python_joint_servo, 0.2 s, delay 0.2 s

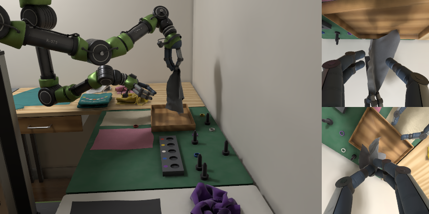R joints -33 64 54 -42 -103 -114, 705 98 267, 5 0 -100, -68 74 -3, 0, tips 0 -9 146, 12 4 147, -12 4 146. L joints -21 -5 122 -50 -67 -61, 597 118 136, 86 -24 -46, 27 96 0, 41, tips 0 30 146, 12 -28 147, -12 -28 146. Torso joints 554. Base. Camera 590 -1149 509, 4 94 -33, 100 -5 -2
right.servo_j([-0.580, 1.111, 0.944, -0.734, -1.797, -1.989])
right.gripper.move(0.000)
right.move_thumb(0.000, -0.009, 0.146)
right.move_index(0.012, 0.004, 0.147)
right.move_middle(-0.012, 0.004, 0.146)
left.servo_j([-0.370, -0.092, 2.127, -0.877, -1.161, -1.066])
left.gripper.move(0.041)
left.move_thumb(0.000, 0.030, 0.146)
left.move_index(0.012, -0.028, 0.147)
left.move_middle(-0.012, -0.028, 0.146)
torso.move(0.554)
base.move(0.000, 0.000, 0.000)

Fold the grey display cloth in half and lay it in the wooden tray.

right.servo_j([-0.589, 1.157, 0.847, -0.774, -1.862, -1.813])
right.move_thumb(0.000, 0.005, 0.139)
right.move_index(0.012, -0.007, 0.142)
right.move_middle(-0.012, -0.005, 0.142)
left.servo_j([-0.592, 0.043, 1.949, -1.202, -1.504, -0.732])
